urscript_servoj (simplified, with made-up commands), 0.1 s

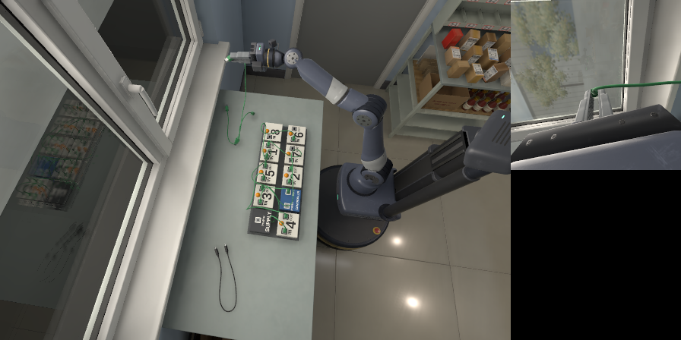R joints 26 34 39 47 34 34, 738 -222 1208, 99 -2 -12, -12 -21 -97, 12. Torso joints 286. Base. Camera 555 520 1935, 5 -38 -93, -99 -13 -1
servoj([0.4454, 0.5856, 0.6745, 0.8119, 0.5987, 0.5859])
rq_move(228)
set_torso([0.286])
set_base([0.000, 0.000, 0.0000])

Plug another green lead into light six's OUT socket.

servoj([0.4451, 0.5827, 0.6910, 0.8257, 0.5894, 0.5687])
rq_move(255)
set_torso([0.310])
